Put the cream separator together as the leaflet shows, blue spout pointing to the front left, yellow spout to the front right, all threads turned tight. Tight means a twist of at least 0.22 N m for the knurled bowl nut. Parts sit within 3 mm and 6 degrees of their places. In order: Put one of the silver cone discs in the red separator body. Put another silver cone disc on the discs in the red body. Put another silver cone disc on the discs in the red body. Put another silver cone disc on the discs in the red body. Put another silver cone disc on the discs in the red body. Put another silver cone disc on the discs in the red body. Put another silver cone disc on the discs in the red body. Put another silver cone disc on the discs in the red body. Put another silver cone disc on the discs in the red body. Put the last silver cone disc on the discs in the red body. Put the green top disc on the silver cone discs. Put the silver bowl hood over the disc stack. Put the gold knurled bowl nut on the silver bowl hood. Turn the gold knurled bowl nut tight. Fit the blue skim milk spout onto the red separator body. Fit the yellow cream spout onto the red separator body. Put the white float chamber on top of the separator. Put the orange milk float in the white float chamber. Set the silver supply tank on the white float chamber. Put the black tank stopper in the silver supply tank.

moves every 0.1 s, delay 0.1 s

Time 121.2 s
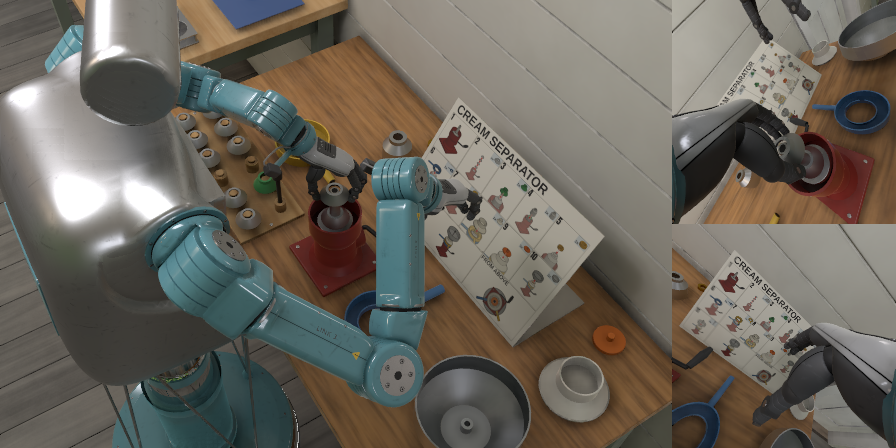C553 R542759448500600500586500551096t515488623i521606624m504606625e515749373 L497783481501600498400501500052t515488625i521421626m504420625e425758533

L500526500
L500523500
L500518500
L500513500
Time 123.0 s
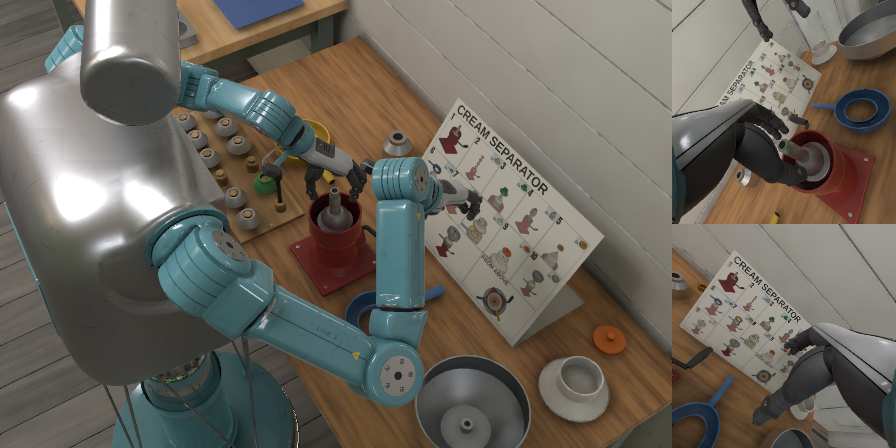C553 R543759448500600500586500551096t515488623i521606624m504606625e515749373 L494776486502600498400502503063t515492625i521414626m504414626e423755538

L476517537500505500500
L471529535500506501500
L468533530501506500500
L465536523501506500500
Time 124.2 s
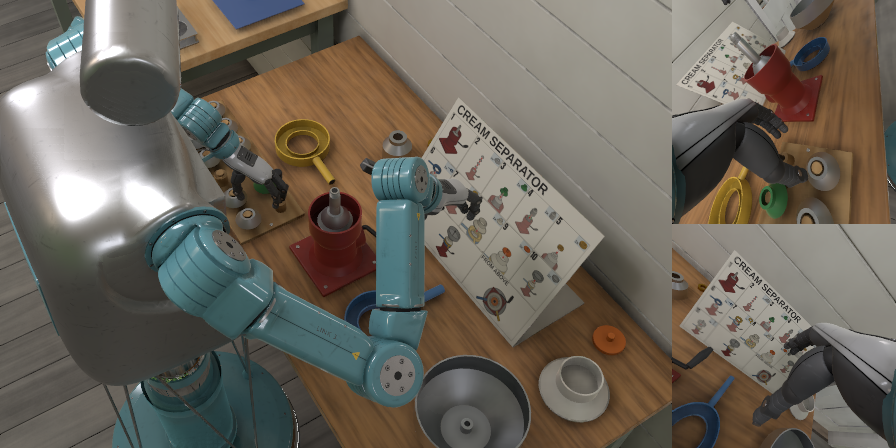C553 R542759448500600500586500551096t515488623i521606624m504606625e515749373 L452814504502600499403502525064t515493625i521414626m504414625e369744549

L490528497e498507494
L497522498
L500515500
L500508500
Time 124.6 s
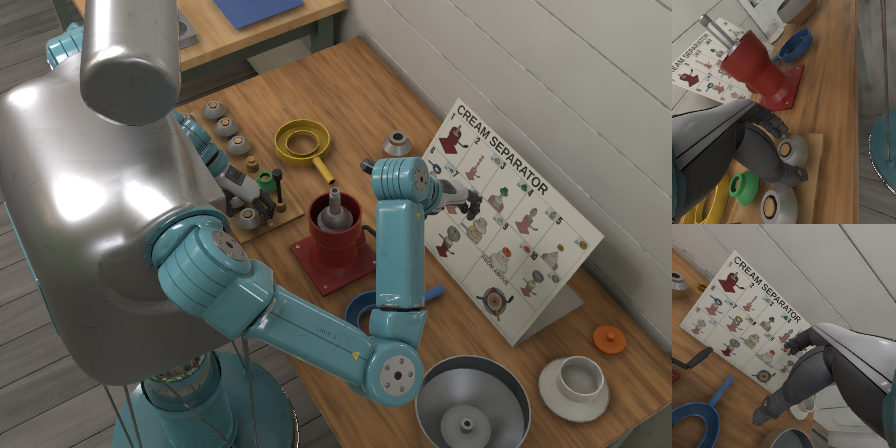C553 R542759448500600500586500551096t515488623i521606624m504606625e515749374 L448826503502600499403502526064t515493625i521414626m504414625e369747547

hold
hold
hold
Lt500496500i500504500m500505500
hold
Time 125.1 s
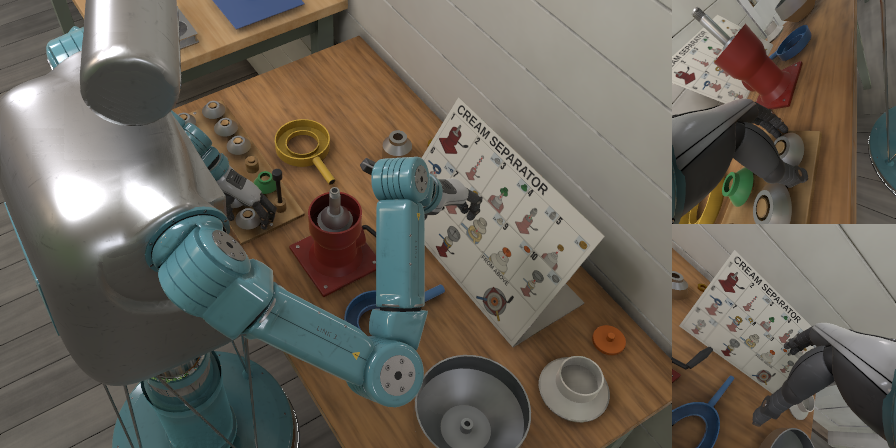C553 R542759448500600500586500551096t515488623i521606624m504606625e515749374 L448826503502600499403502526062t515492625i521415626m504415626e369748546

Li500504500m500505500
Lt500497500i500504500m500504500
Lt500497500i500504500
Lt500499500i500501500m500501500
Lt500497500i500501500
hold
L500494500t500496499i500502499m500502499
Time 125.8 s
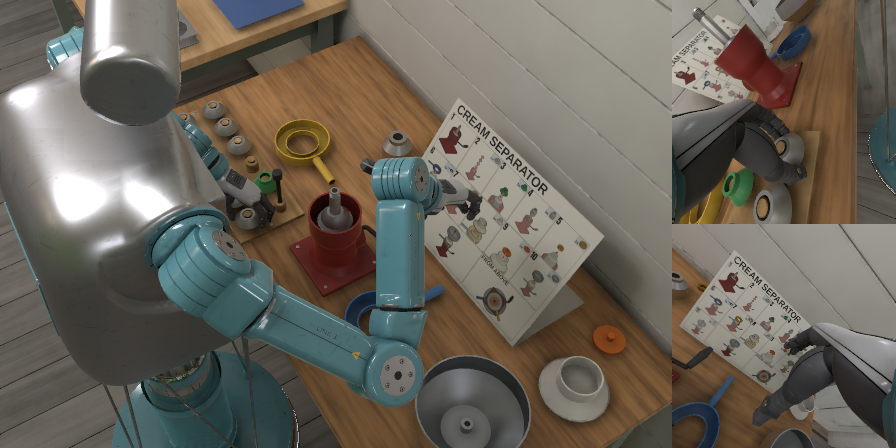C553 R542759448500600500586500551096t515488623i521606624m504606625e515749374 L448826503502600499403502526054t516489625i521420626m504419626e369748546

L500483500500501500500m500503499
L502473500500502500500t500496500i500503500
L505468498500503500500i500502500
L512465494500507500500
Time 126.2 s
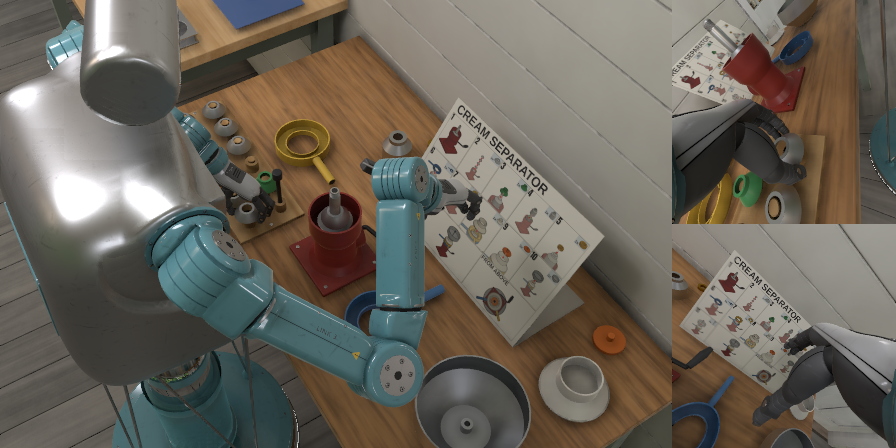C553 R542759448500600500586500551096t515488623i521606624m504606625e515749374 L449818503502600499404502528054t516489624i521421625m504420625e369743550

L520463490500513500500
L527462488500517501500
L529462487500519501500
L530461486500519500500
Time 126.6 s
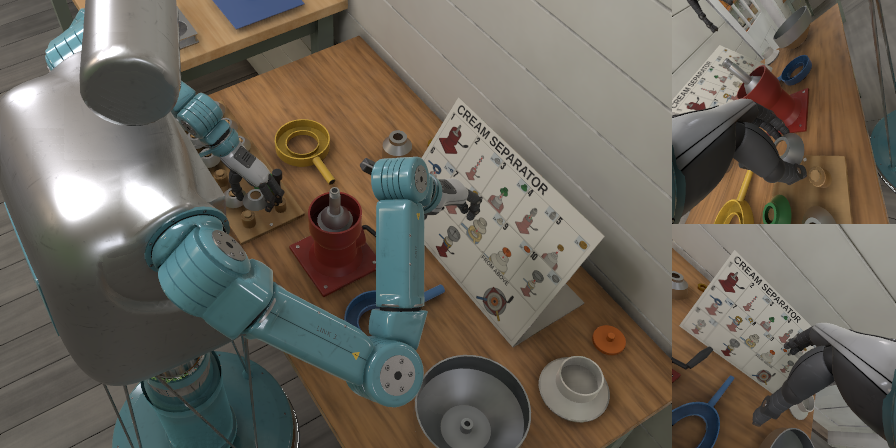C553 R542759448500600500586500551096t515488623i521606624m504606625e515749374 L459800498501600499413502549053t516489625i521421625m504420625e381741555

L530461486499519500500
L530462487499519500500
L530462487500519500500
L530464486500518500500
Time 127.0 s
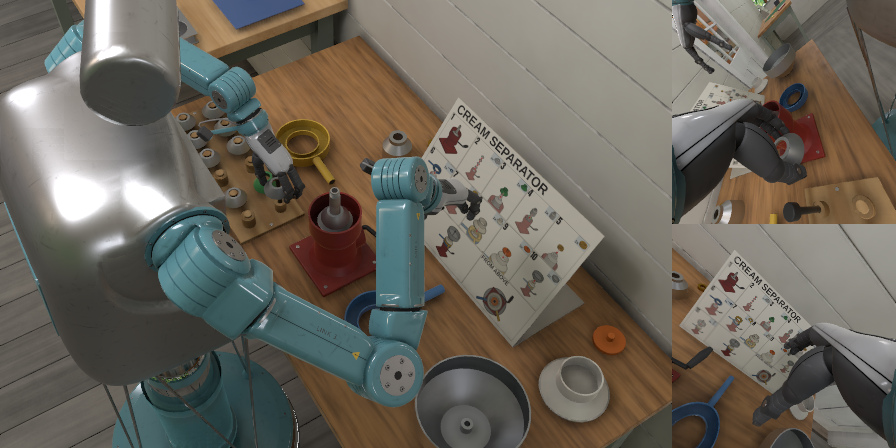C553 R542759448500600500586500551096t515488623i521606624m504606625e515749374 L470786494501600499427502569053t516489625i521421625m504420625e400740557

L530466486499518500500
L530471487499519500500
L530478487500519500500
L529487486500518500500
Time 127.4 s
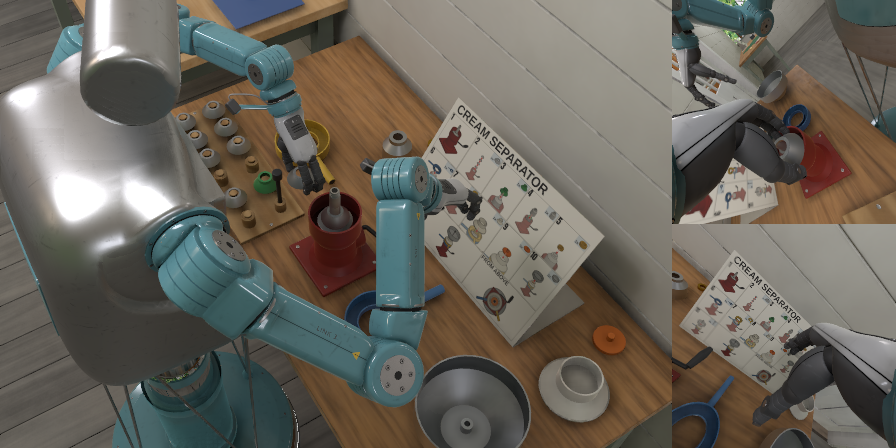C553 R542759448500600500586500551096t515488623i521606624m504606625e515749374 L483773488501600498449502586053t516489625i521421625m504420625e420736554

L528495487500517500500
L524500489500515500500
L518501492500511500500
L511501495500506500500
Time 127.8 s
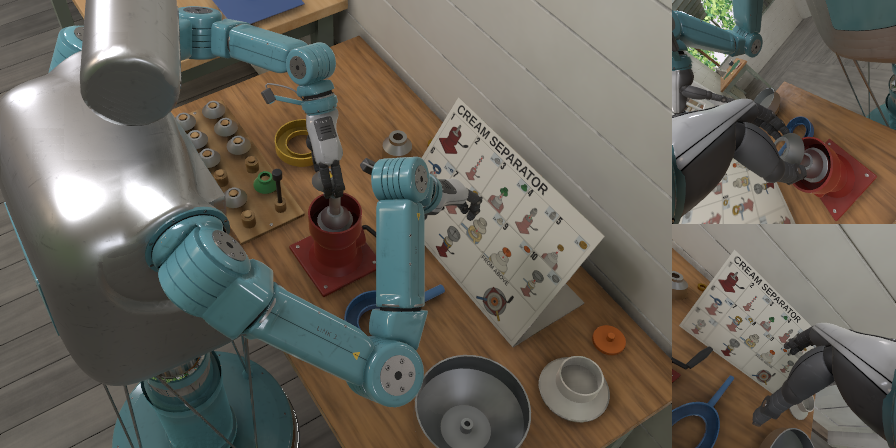C553 R542759448500600500586500551096t515488623i521606624m504606625e515749374 L494771483500600498471502596053t516489625i521421625m504420625e433735547

L504501498500503499500
hold
hold
hold
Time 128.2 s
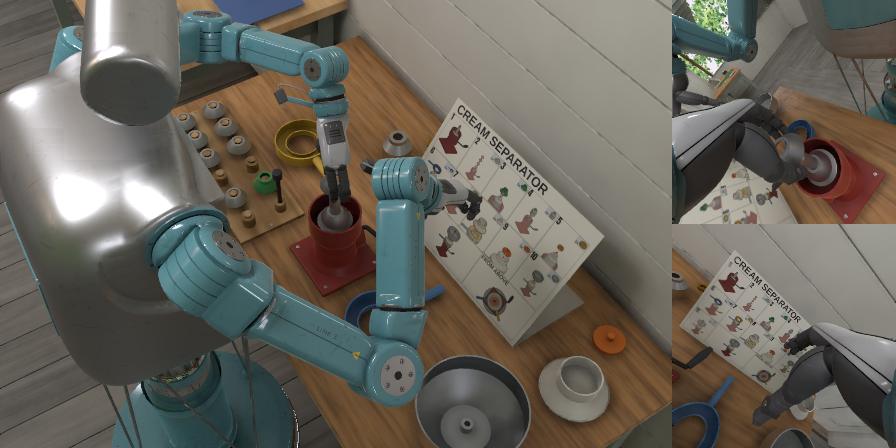C553 R542759448500600500586500551096t515488623i521606624m504606625e515749374 L496771482501600498475502597053t516489625i521421625m504420625e434736546

L500508501501499500500
L499517501
L499524500501500500500
L499526500
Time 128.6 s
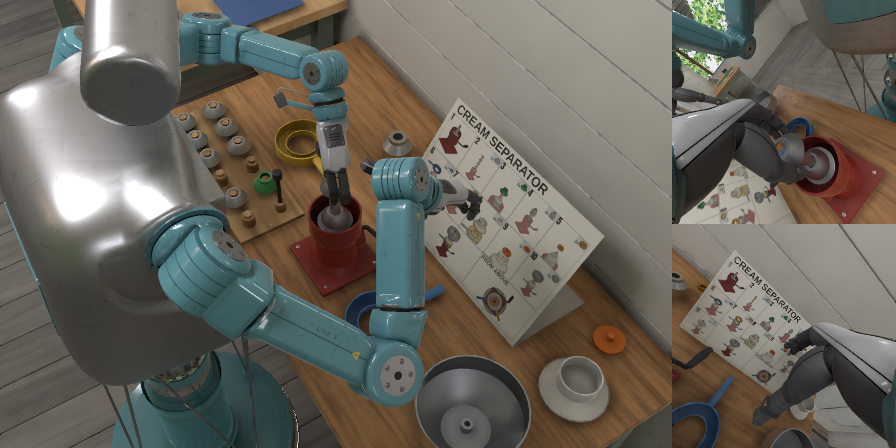C553 R542759448500600500586500551096t515488623i521606624m504606625e515749373 L495777482501600499474501597053t516489625i521421625m504420625e433738545

L500526500501500500500
L500526500
L500524500
L500521500
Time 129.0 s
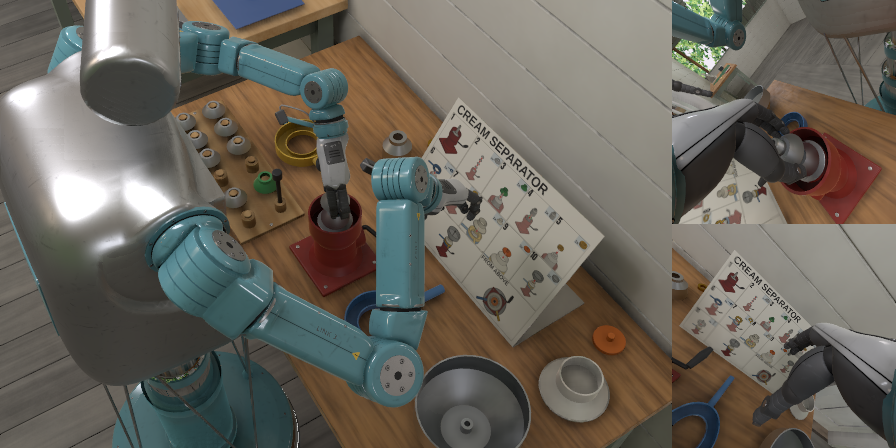C553 R542759448500600500586500551096t515488623i521606624m504606625e515749373 L495787482500600500474500597053t516488625i521421625m504420625e432743543

L500515500
L500510500
L500505500e500499501
hold
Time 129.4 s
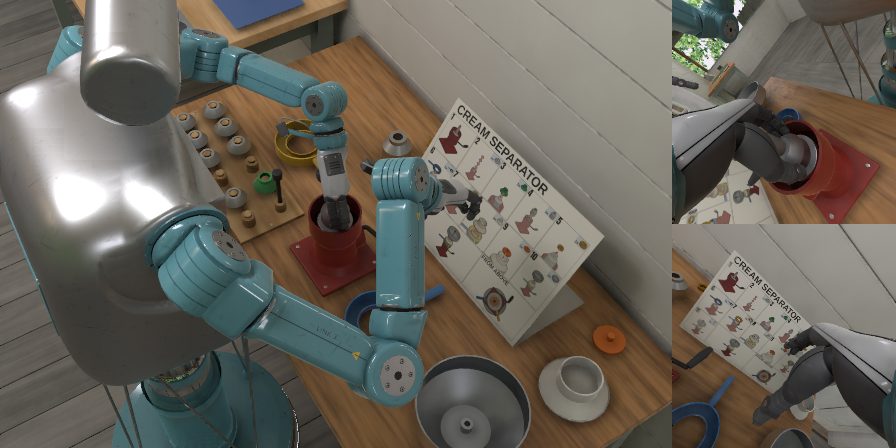C553 R542759448500600500586500551096t515488623i521606624m504606625e515749374 L495793482501600500474500597053t516488625i521421625m504420625e431744543

hold
Lt499496499i500502500
Lt499497500
Lt500499500i500501500m500501500
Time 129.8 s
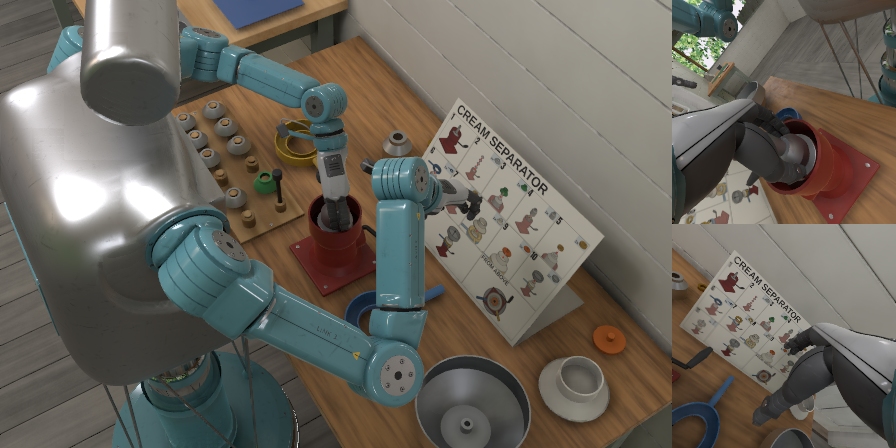C553 R542759448500600500586500551096t515488623i521606624m504606625e515749374 L495793482501600500474500597053t515488624i521421625m504420625e431744543

L500497500t500501500i500499500m500499500
L500488500t501501500i500498500m500498500
L500478501t500502500i500497500m500498500
L500470501t500503500i500497500m500497500
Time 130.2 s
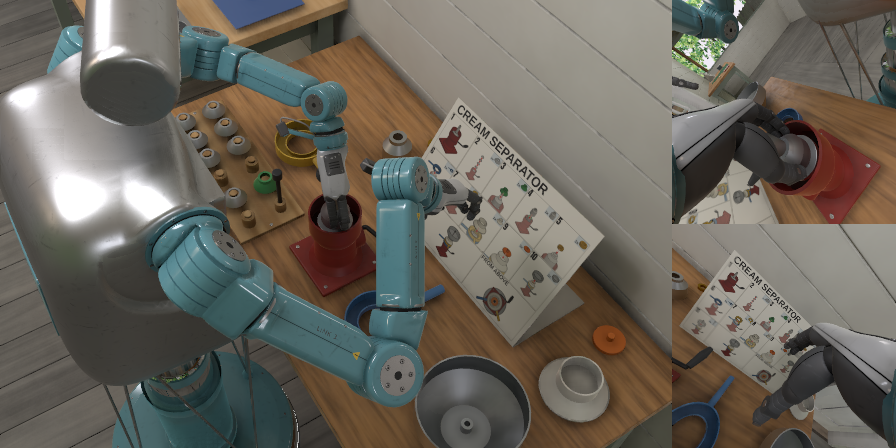C553 R542759448500600500586500551096t515488623i521606624m504606625e515749374 L495789482501600500474500597055t516489625i521420625m504418625e432742544

L499466501t500504500i500494500m500496500
L494466504500502500500t500502500m500496500
L487470509500504500500
L474484517499507501500
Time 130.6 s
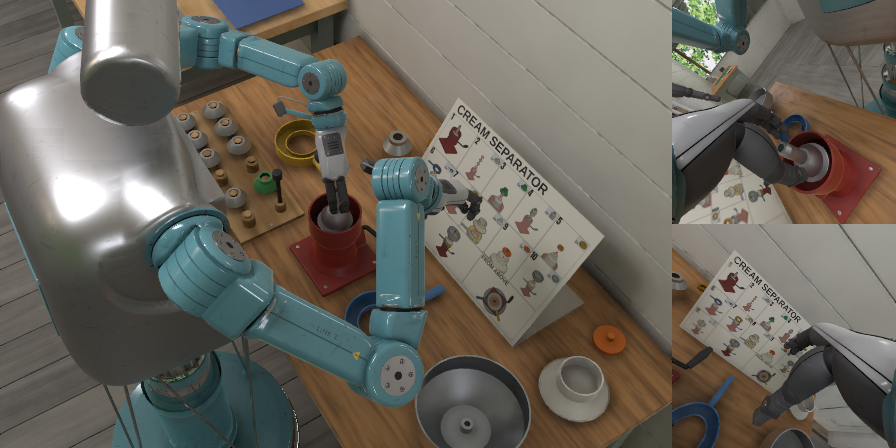C553 R542759448500600500586500551096t515488623i521606624m504606625e515749374 L494776483501600500476500597064t516493625i521414625m504414625e432736547

L463501524499510501500
L459517527500511501500
L461526526500511500500
L462531525500510501500
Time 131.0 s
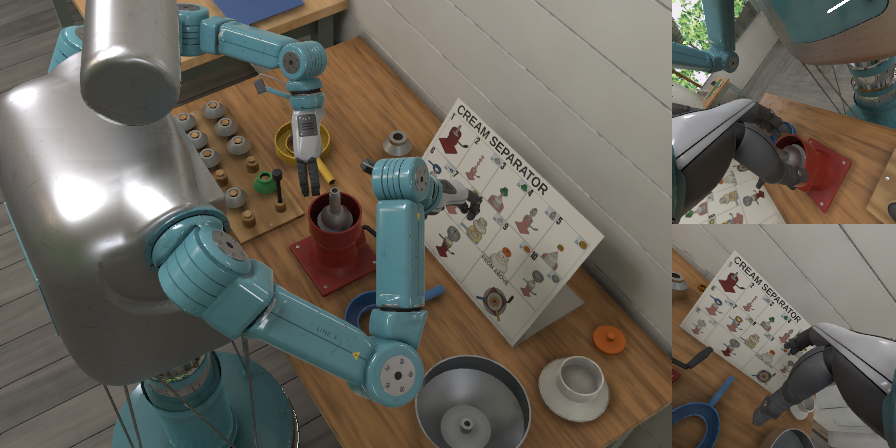C553 R542759448500600500586500551096t515488623i521606624m504606625e515749374 L479777493501600499490501599064t516492625i521414625m504414625e417737554

L462532525499510501500e463500510
L462532525500510501500
L463533524500510500500
L463534524500510500500
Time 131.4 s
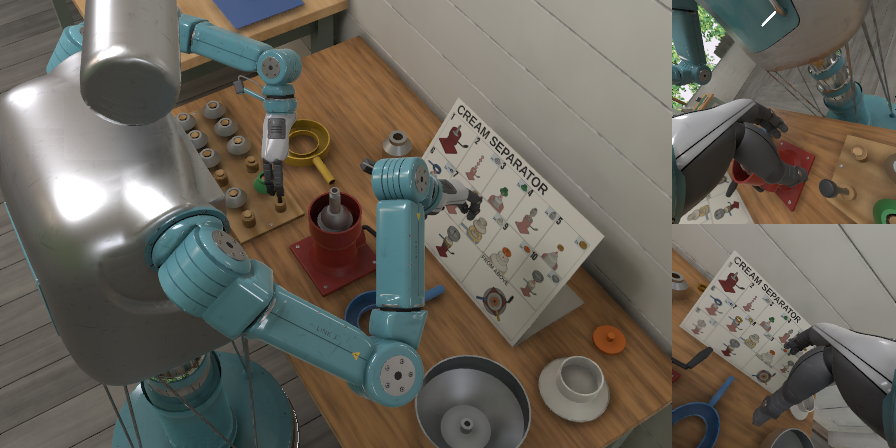C553 R542759448500600500586500551096t515488623i521606624m504606625e515749373 L463791504500600499504501600064t516492625i521414625m504414625e402737558

L464535524500509501500
L465536523500509501500
L467537522500509500500
L471536519500508500500
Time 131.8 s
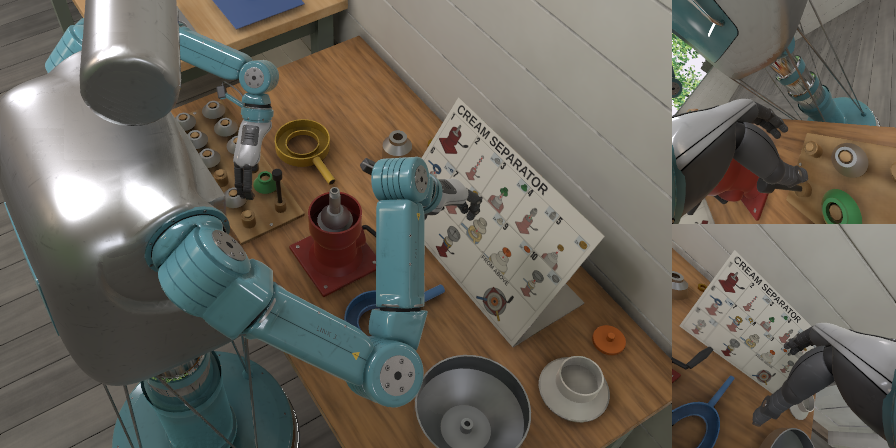C553 R542759448500600500586500551096t515488623i521606624m504606625e515749373 L448806513500600498518502598064t516492625i521414625m504414625e391738558

L476535516500507500500
L484532510
L492528505501502500500
L497522502
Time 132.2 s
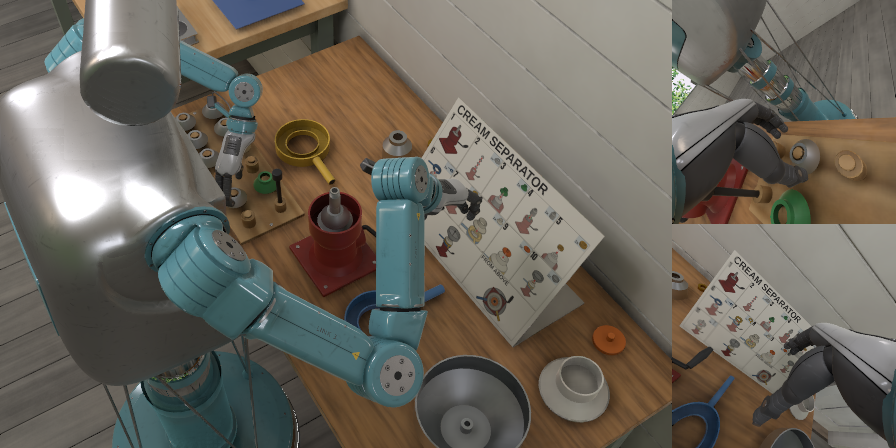C553 R542759448500600500586500551096t515488623i521606624m504606625e515749373 L439820519500600497526503597064t516492625i521414625m504414625e388741556

L500515500
L500508500
hold
hold
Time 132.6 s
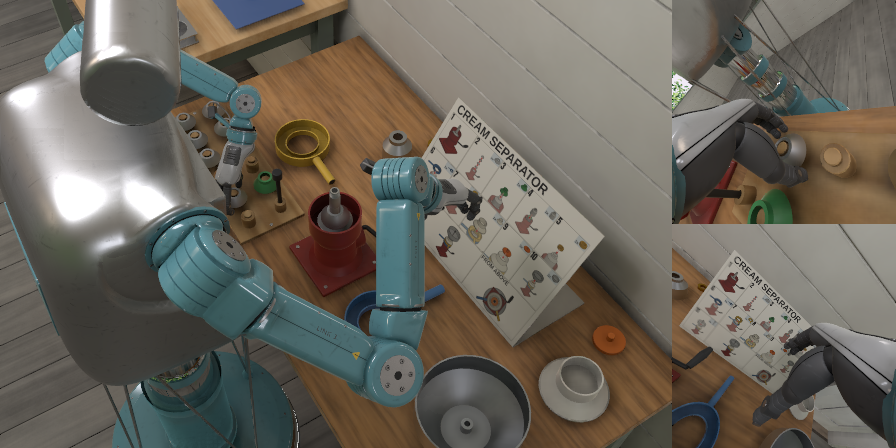C553 R542759448500600500586500551096t515488623i521606624m504606625e515749373 L438826519500600498526502597064t516492625i521414625m504414625e389743555

hold
Lt500495500i500505500m501505500
L501501501
Li500505500m500505500
Lt499496500i500504500m500504500
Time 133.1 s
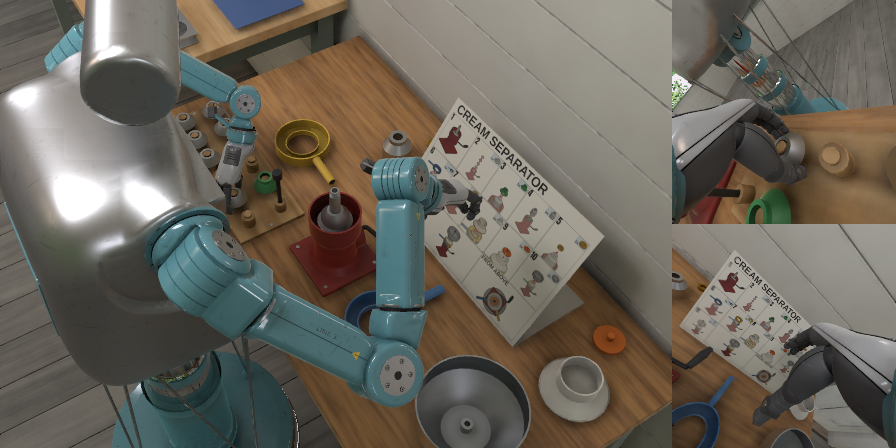C553 R542759448500600500586500551096t515488623i521606624m504606625e515749374 L439826520499600498526502597055t516488625i521418625m504418625e389743555

Lt500498500i500502500m500501500
Lt500497500i500502500
Lt500496500m500501500
Li500502500m500502500
hold
L500498500i500503500
L500489500
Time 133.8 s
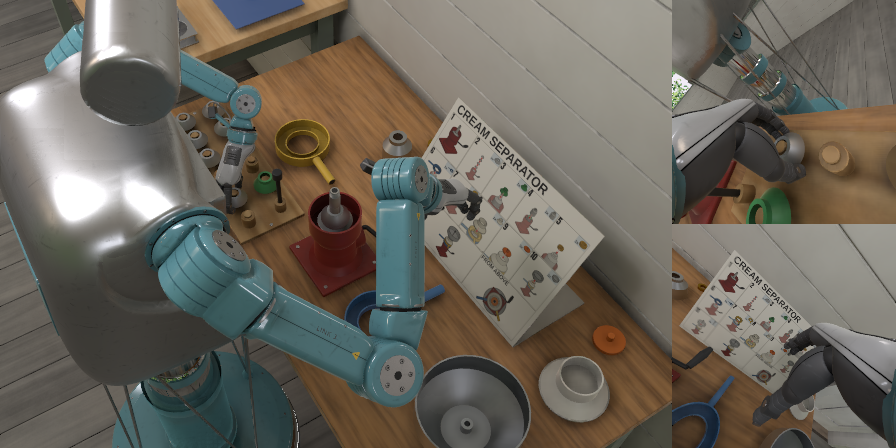C553 R542759448500600500586500551096t515488623i521606624m504606625e515749373 L439826520500600498526502597053t515487625i521420625m504419625e389743555

L500479500
L503471498
L506466496e500485508
L513462492
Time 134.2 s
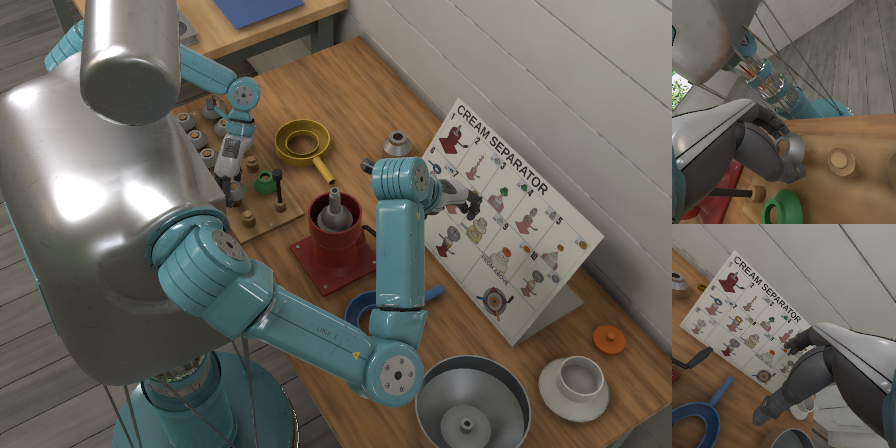C553 R542759448500600500586500551096t515488623i521606624m504606625e515749374 L439817519500600499526501597053t515487625i521421625m504419625e388738557

L519459488
L525459483
L529461481
L533465479
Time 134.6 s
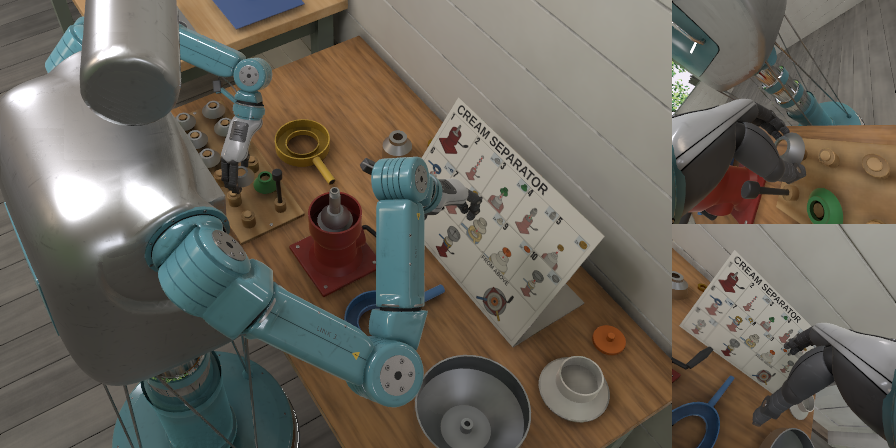C553 R542759448500600500586500551096t515488623i521606624m504606625e515749374 L448799514500600499526501597053t515487625i521421625m504419625e395736559

L536469476
L538473475
L539474475t501496500
L539474475e546497488
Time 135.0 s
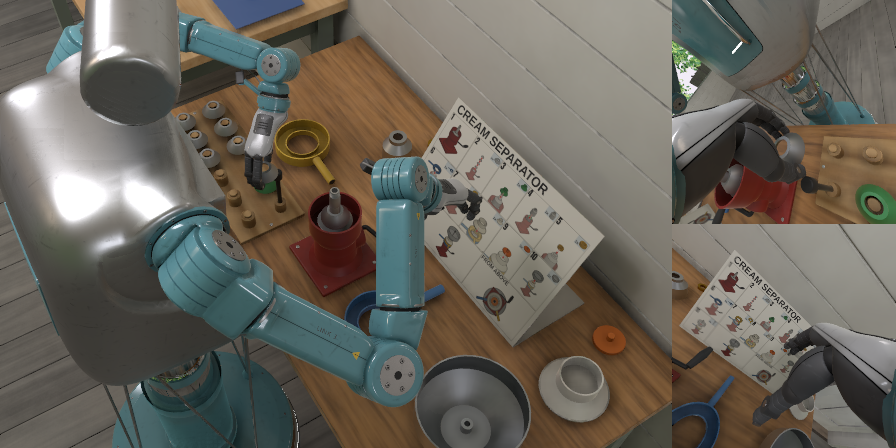C553 R542759448500600500586500551096t515488623i521606624m504606625e515749374 L465785502499600498526502596053t515487625i521421625m504419625e412737556

L539475474e546494486
L539475474
L539476475
L539481475
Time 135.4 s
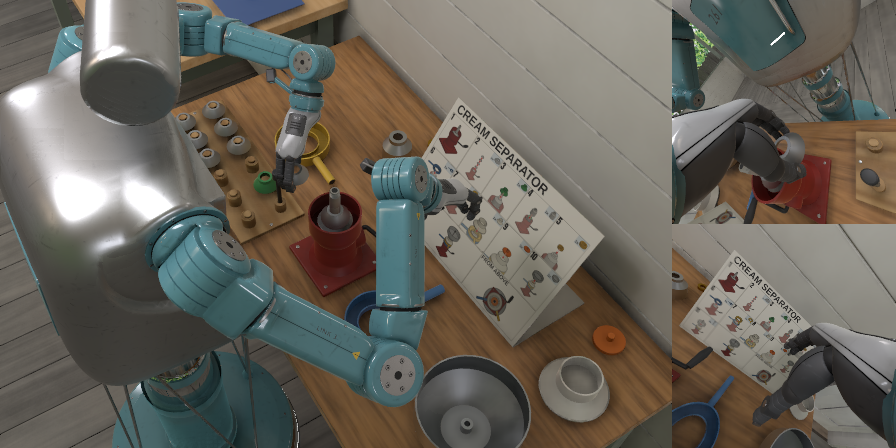C553 R542759448500600500586500551096t515488623i521606624m504606625e515749374 L482775492499600498526502596052t516487625i521421625m504419625e431735549

L538487476
L530493480
L521498486
L511500493
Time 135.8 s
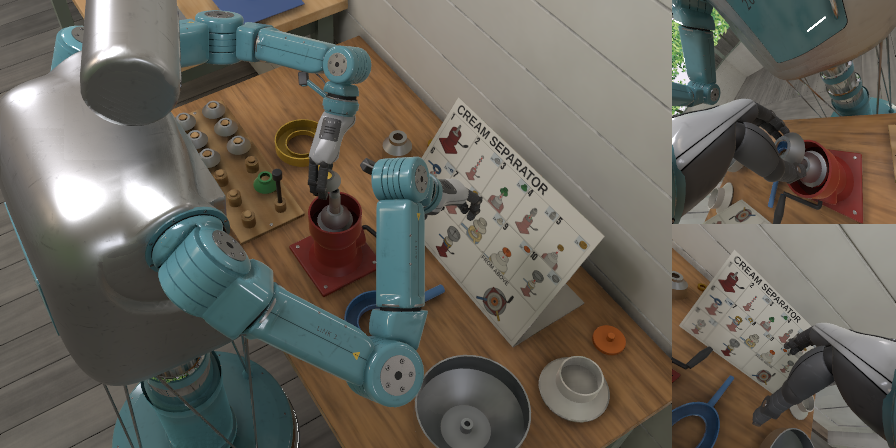C553 R543759448500600500586500551096t515488623i521606624m504606625e515749374 L494771484499600498526502596052t516487625i521421625m504419625e444732540

hold
hold
hold
hold
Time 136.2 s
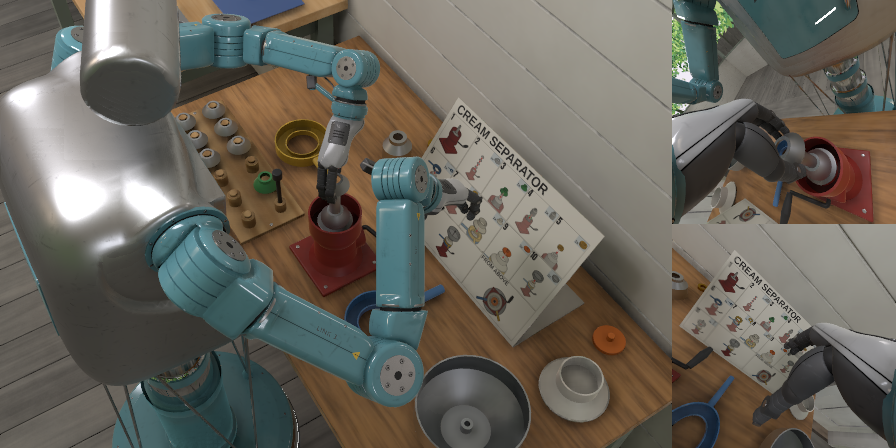C553 R542759448500600500586500551096t515488623i521606624m504606625e515749374 L496771483499600498526502597052t516487625i521421625m504419625e445732539

L500509500
L500518500501500500500
L499524500
L500525501
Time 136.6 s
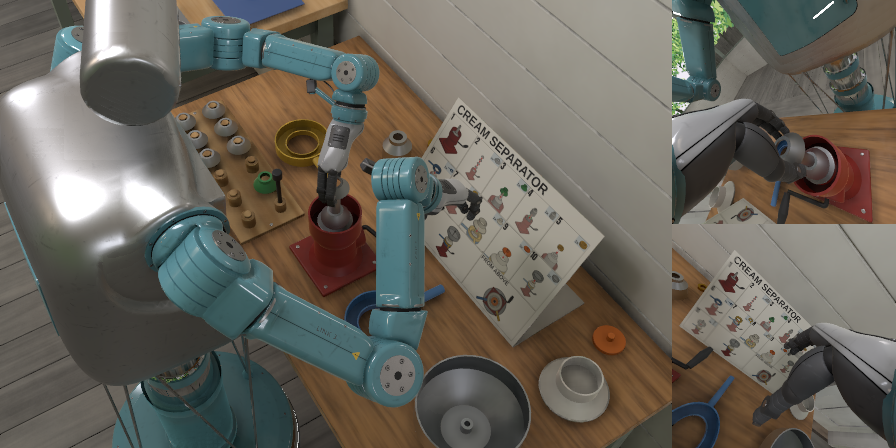C553 R542759448500600500586500551096t515488623i521606624m504606625e515749373 L496776483499600499526501597052t516487625i521421625m504419625e444735538

L500526500e497508497
L500526500e498507497
L500524500
L500521500
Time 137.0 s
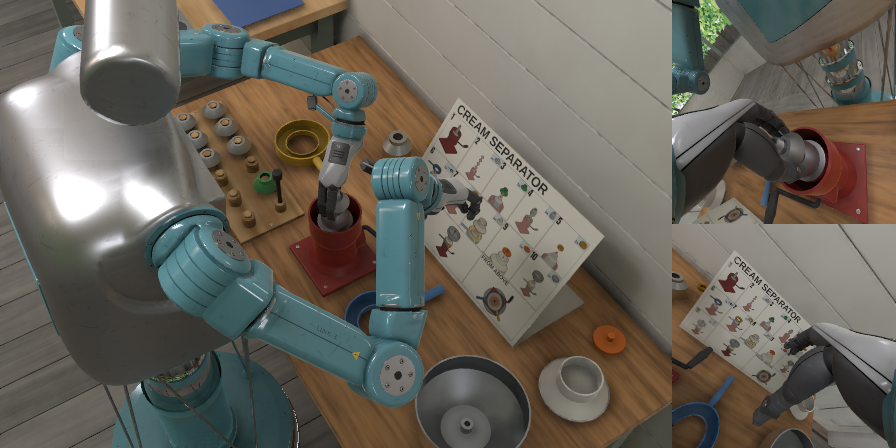C553 R542759448500600500586500551096t515488623i521606624m504606625e515749373 L496788483499600499526501597052t516487625i521421625m504419625e443739536

L500515500
L499510500
hold
L500501500
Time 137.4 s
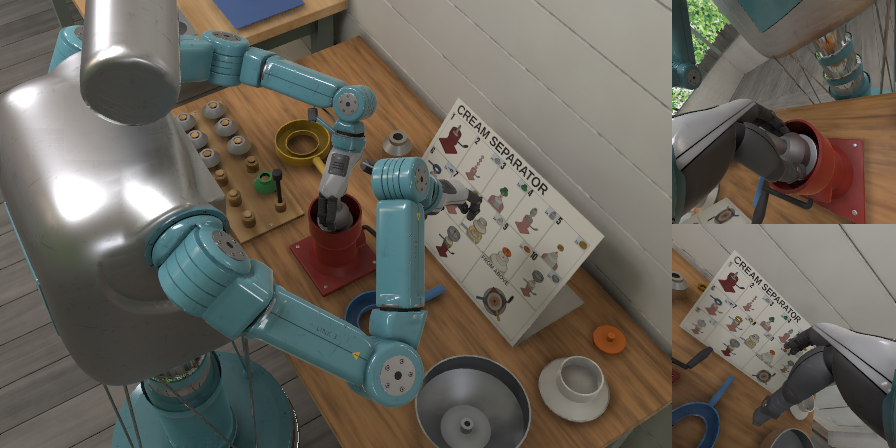C553 R542759448500600500586500551096t515488623i521606624m504606625e515749373 L495793483499600499526501597052t516487625i521421625m504419625e442741536

hold
hold
Lt500498500i500501500m500501500
L500497500t499500500i500501500m500501500
L500488500t500501500i500499500m500499500
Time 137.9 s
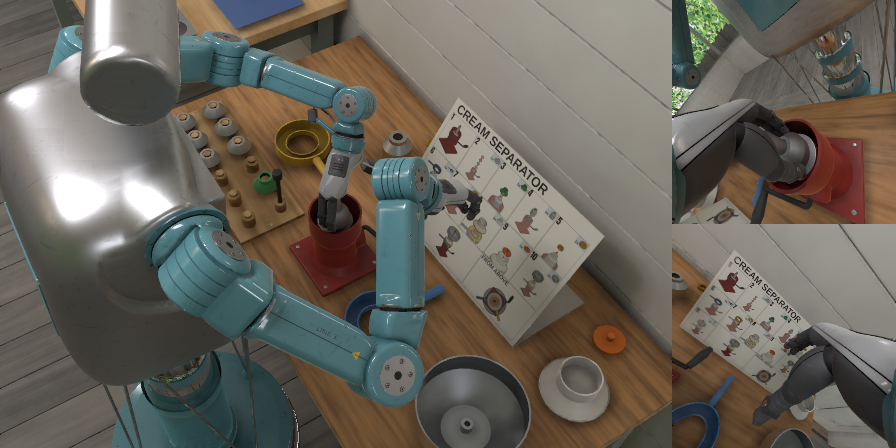C553 R542759448500600500586500551096t515488623i521606624m504606625e515749373 L496792483499600499526501597053t516488625i522420626m504419626e442741536

L500479500t500502500i500498500m500498500
L499471501t500502500i500497500m500497500
L497468503500501500500t500503500i500497500m500497500
L489471510500502500500t500503500i500495500m500496500
